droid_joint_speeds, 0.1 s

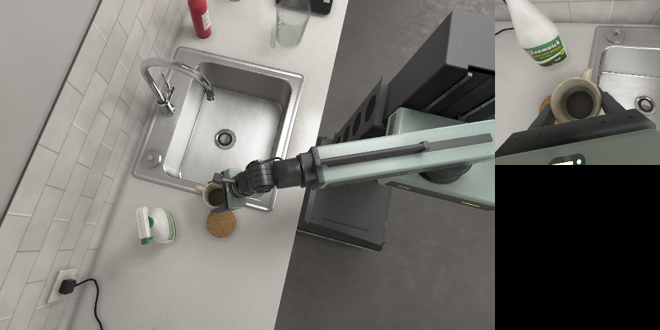R joints 66 8 -1 -56 1, 321 -614 987, 21 -51 -83, -92 -39 0, 78. Torso joints 700. Camera 431 -469 1979, -23 -7 -97, -26 97 -1

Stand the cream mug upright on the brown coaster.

[-0.21, 0.032, 0.15, -0.05, -0.16, 0.38, 0.000]
